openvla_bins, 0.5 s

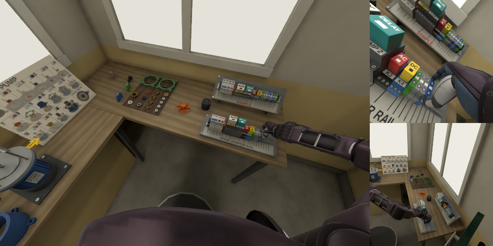R 406 55 699, -6 54 84, 35 -78 53, 24, tips 12 12 104, 12 60 105, 6 37 53, -8 36 47, -18 35 43. Base. Camera 667, 0 -56 -83

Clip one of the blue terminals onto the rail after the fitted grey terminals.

128 125 126 128 128 128 27 128 121 130 127 133 130 128 128 128 128 128 128 128 128 128 128 128 128
